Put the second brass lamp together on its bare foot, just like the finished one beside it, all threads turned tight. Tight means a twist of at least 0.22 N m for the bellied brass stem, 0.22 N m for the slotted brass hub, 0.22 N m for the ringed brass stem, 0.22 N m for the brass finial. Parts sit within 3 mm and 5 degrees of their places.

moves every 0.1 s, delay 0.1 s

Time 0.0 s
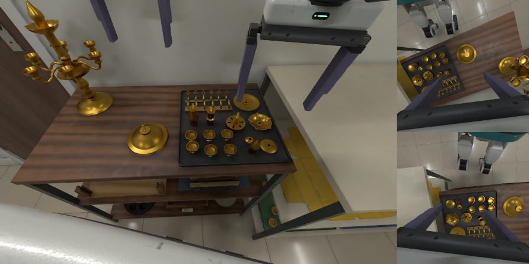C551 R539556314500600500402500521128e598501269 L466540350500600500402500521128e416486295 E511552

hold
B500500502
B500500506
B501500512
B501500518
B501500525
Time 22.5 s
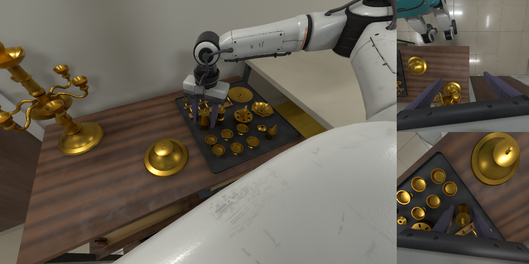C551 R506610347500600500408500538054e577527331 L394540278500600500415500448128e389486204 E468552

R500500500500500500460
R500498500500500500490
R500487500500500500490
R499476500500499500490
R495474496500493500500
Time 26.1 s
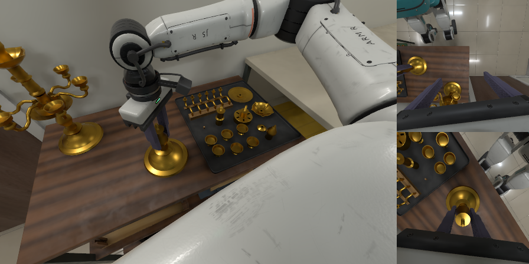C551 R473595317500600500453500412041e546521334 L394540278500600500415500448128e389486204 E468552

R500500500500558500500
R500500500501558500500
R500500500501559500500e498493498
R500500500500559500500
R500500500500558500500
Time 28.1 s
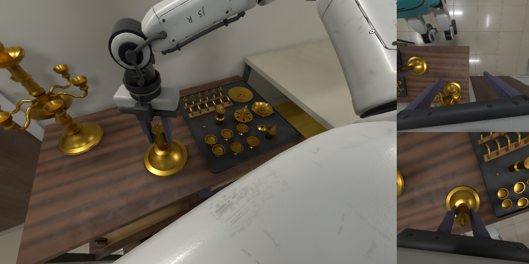C551 R473595317500600500597500477041e543503328 L394540278500600500415500448128e389486204 E468552

R500500500500559500500
R500501500500554500512
R500501500500534500500
hold
hold
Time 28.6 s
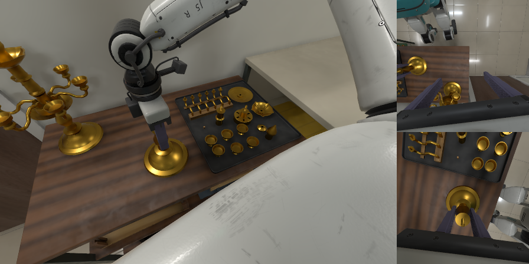C551 R473595317500600500547500412041e541497324 L394540278500600500415500448128e389486204 E468552

hold
hold
R500500500500496500500
R500500500500475500500
R500500500500453500500
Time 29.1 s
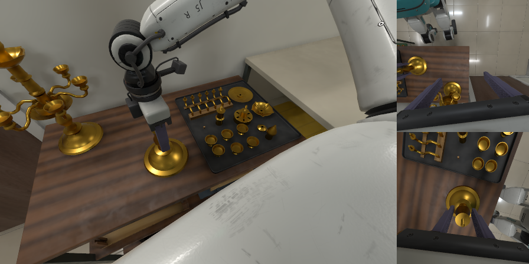C551 R473596317500600500553500415053e541497325 L394540278500600500415500448128e389486204 E468552

R500500500500443500500e503511506
R500500501500441500500
R500500500500441500500
R500500500500441500500
R500500500500441500500
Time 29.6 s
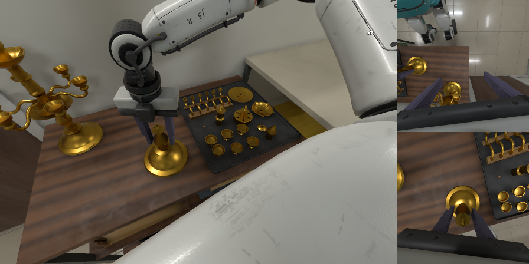C551 R473596317500600499600500507053e543503328 L394540278500600500415500448128e389486204 E468552

R500500500500442500500e501508503
R500500500500442500500
R500500500500441500500
R501500500500441500500
R500500500500441500500e501508503
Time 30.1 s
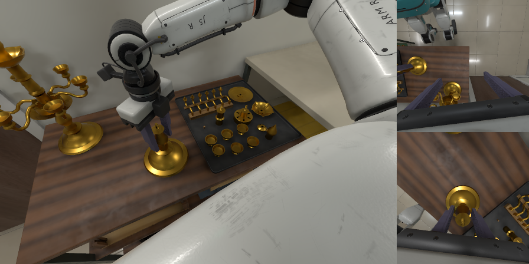C551 R473595317501600500538500593053e544509330 L394540278500600500415500448128e389486204 E468552

R500500500500441500500
R500500500500441500500
R500500500500441500500e501507502
R500500500500441500500
R500500500500441499500
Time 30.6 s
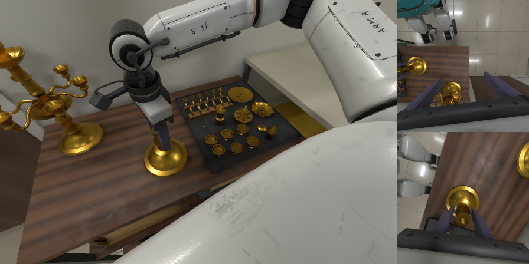C552 R473596317500600501442499581053e545514332 L394540278500600500415500448128e389486204 E468552

R500500500500442499500e500504501
R499500500500442500500
R500500500500441500500
R500500500500441499500
R500500500500441499500e499505501
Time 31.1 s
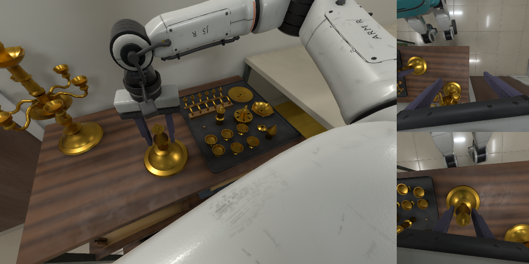C551 R473595317500600501404500472053e545517333 L394540278500600500415500448128e389486204 E468552

R500500500500441500500
R500500500500441500500
R500500500500441500500e501505501
R500500500500445500500
R500500500500466500500
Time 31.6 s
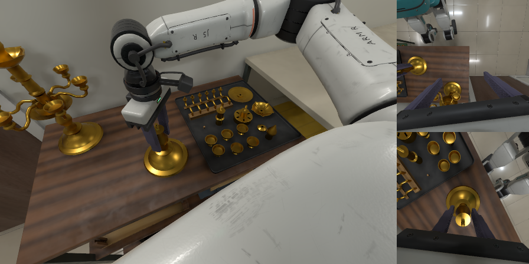C552 R473595317499600500483500401053e546521333 L394540278500600500415500448128e389486204 E468552

hold
R500500500
R500500500500500500500
hold
R500500500
R500500500500500500460
R500500500500500500460
R500500500500500500460
hold
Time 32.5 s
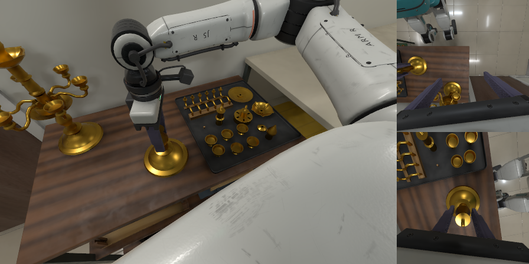C551 R473595317499600500503500400053e546522334 L394540278500600500415500448128e389486204 E468552

hold
R500500500500500500490
R500500500500504500490
R500500500500525500490
R500500500500547500500e500494499
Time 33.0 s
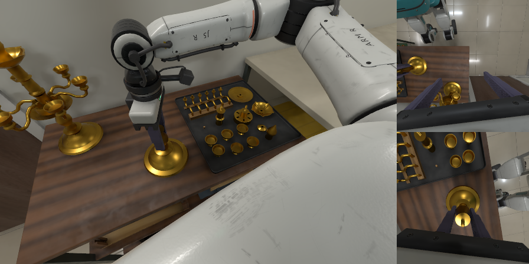C551 R473595317499600500495500400041e546522334 L394540278500600500415500448128e389486204 E468552

R500500500500557500500
R500500500500559500500
R500500500500559500500e497493498
R500500500500559500500
R500500501500559500500
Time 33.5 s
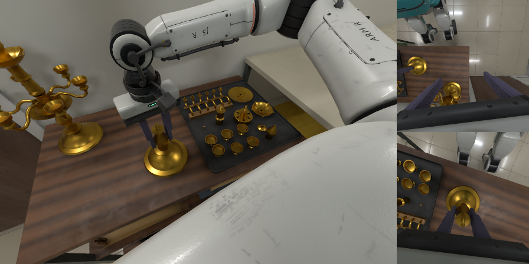C551 R473595317500600501410500457041e545518333 L394540278500600500415500448128e389486204 E468552

R500500501500559500500e498492498
R501500501500559500500
R501500500500559500500
R501500500500559500500
R501500500500559500500e499492498
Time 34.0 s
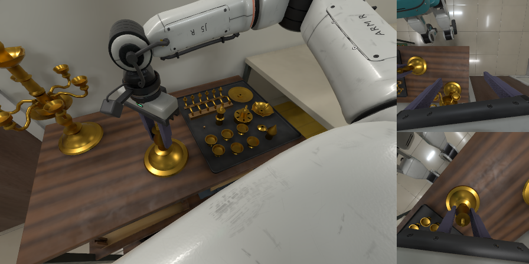C551 R473595317500600501415500553041e545515332 L394540278500600500415500448128e389486204 E468552

R501500500500559500500
R501500500500559500500
R501500500500559500500e500491497
R501500500500559500500
R501500500500559500500
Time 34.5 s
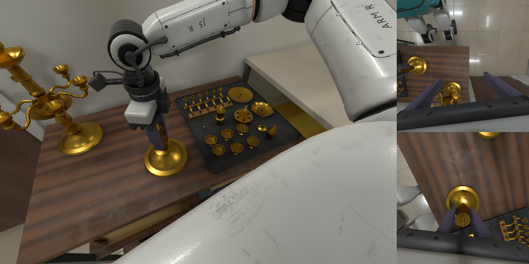C551 R473596317501600500511500599041e544511331 L394540278500600500415500448128e389486204 E468552

R501500500500559500500e499489496
R501500500500559500500
R501500500500559500500
R501500500500559500500
R501500500500559500500e498487494
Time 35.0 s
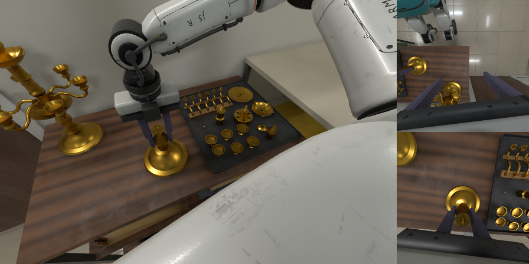C551 R473596317500600499597500522041e543506329 L394540278500600500415500448128e389486204 E468552

R500500500500559500500
R500500500500559500500
R500500500500559500500
R500500500500555500512
R500500500500534500500
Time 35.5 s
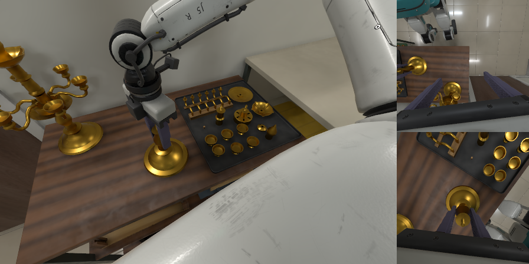C551 R473596317500600499563500422041e542499326 L394540278500600500415500448128e389486204 E468552

hold
hold
R500500500500500500500
hold
R500500500500496500500
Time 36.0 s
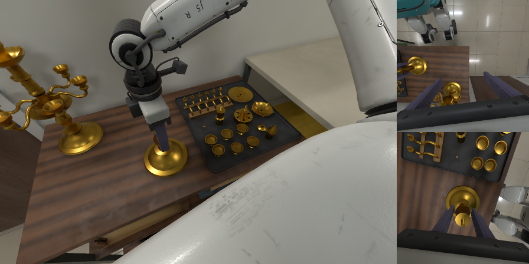C551 R473596317499600499546500411053e541497325 L394540278500600500415500448128e389486204 E468552

R500500500500475500500
R500500500500453500500
R500500500500443500500e503510506
R500500500500441500500
R500500500500441500500
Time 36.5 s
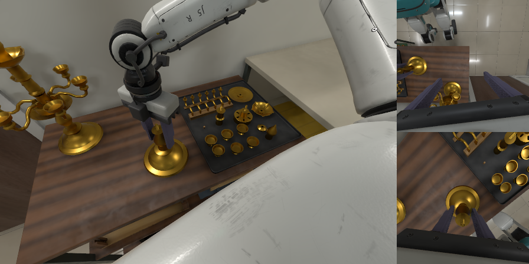C552 R473596317500600499593500463053e542501327 L394540278500600500415500448128e389486204 E468552

R500500501500441500500
R500500500500441500500
R500500499500441500500e502507503
R500500500500441501500
R500501500500441500500
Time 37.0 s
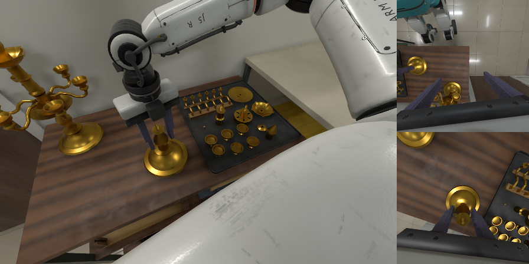C551 R473595317501600500574500568053e543507330 L394540278500600500415500448128e389486204 E468552

R500501500500442500500
R500500500500442500500
R500500501500441500500e502506502
R500500500500441500500
R500500500500441500500
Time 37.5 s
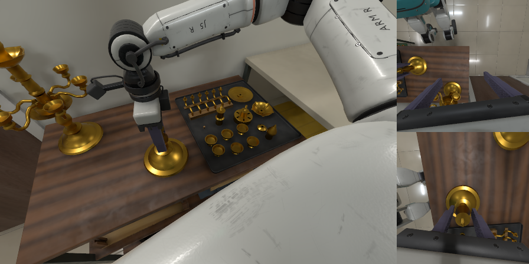C551 R473596317500600500472500596053e544512331 L394540278500600500415500448128e389486204 E468552

R500500500500441500500
R500500500500441500500e501506502
R500500500500441500500
R500500500500441500500
R500500500500441499500e500504501
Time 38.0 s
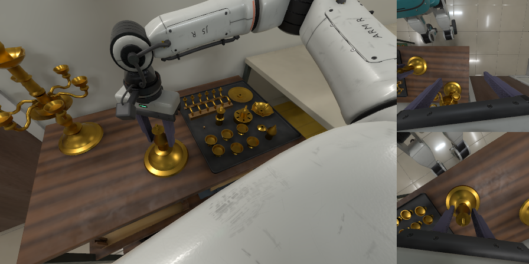C551 R473596317500600501401500516053e545517333 L394540278500600500415500448128e389486204 E468552

R500500500500441499500
R500500500500441500500
R500500500500442500500
R500501500500442500500e499503500
R500500500500441500500
